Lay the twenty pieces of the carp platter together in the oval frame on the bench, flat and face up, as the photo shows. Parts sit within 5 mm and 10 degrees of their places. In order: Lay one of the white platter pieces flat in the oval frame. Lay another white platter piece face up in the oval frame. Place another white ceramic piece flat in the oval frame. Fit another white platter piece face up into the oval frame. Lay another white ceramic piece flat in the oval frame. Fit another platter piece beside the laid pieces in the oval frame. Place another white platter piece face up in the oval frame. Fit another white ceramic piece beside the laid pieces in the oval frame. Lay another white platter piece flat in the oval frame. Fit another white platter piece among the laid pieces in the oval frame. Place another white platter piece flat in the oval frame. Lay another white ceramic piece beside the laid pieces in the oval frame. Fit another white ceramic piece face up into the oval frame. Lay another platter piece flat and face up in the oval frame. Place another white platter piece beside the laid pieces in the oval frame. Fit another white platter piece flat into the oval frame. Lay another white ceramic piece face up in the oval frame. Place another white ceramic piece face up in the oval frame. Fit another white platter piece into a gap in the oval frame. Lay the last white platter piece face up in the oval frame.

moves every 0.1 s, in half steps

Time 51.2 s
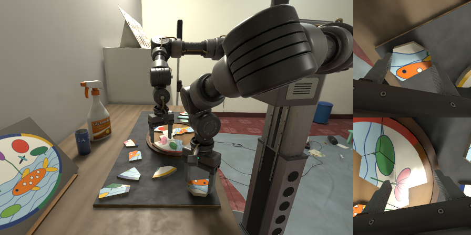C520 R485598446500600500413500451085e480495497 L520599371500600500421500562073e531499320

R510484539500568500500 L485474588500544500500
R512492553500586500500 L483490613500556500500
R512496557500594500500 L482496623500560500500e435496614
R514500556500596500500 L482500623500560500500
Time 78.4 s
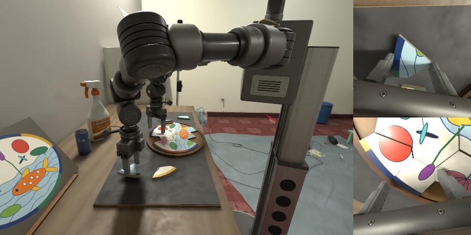C520 R476599476500600500576500435091e517508514 L463600392500600500522500598067e485497347

R509474535500458500500 L545460549500470500500
R512482553500438500500 L568476572500454500500e482494534
R516494566500424500500 L586490591500442500500
R517498575500416500500 L595496600500436500500
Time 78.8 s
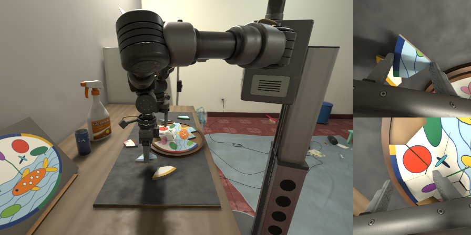C520 R478596487500600500597500474075e517502525 L477596407499600500489500599067e482496353

R520500576499410498500 L601500603502434499500e466516596
R519498574499410498500e511462563 L600500601502432499500
R519498574500410500500 L600500601501432497500
R519498574500410500500 L600500601499432498500
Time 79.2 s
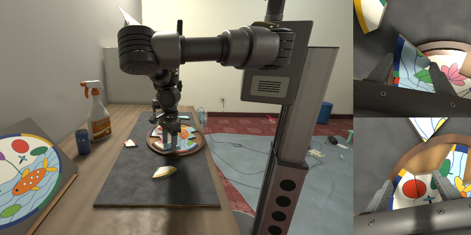C520 R482596502500600500593500537075e519495538 L497596428500600500445500584067e476499375

R519500574500410500500 L600500604500432500500
R517502575500412500500 L599500602500432500500e501496669
R519504574500412500500 L598504601502434499500e517492670
R517504568500418500500e519488550 L588506590500438500500
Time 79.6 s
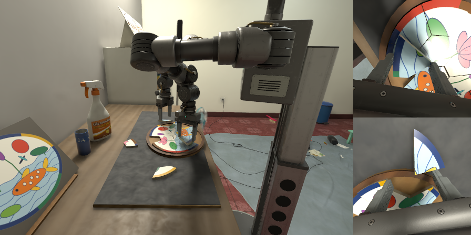C520 R486596517500600500554500584075e522489549 L517596448500600500414500551067e476500408

R514508553500434500500e517506539 L574512570502450499500
R509510538500454500500e513510530 L551514550502464499500
R504510519502474499500e507516517 L525512526502480499500
R499506506 L508508509
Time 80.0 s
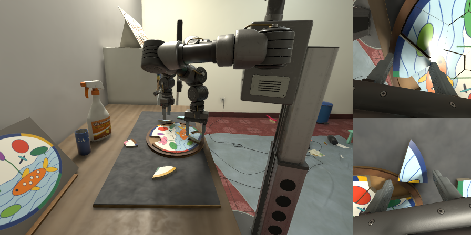C520 R487598524500600500529500596075e525491555 L526598457500600500405500531067e481504426

hold
L500502500500500500500
hold
hold
